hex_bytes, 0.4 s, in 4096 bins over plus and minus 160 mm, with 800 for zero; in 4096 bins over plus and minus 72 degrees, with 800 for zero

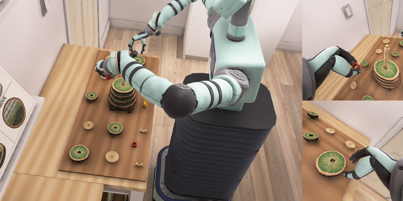R 30 1029 1345, -1 94 -34, -100 0 4, 38, tips 13 14 105, 20 65 105, 5 65 105. L -83 818 907, 17 94 31, 88 0 -48, 19, tips 13 -22 104, 18 -53 106, 4 -54 105. Base. Camera 1083, 7 72 69, 99 -10 0

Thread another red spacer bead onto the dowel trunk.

7FC7FE7FF800800800881800800800800800800800800800B647ED7BB7F5805808C92800800800800800800800800800800800800
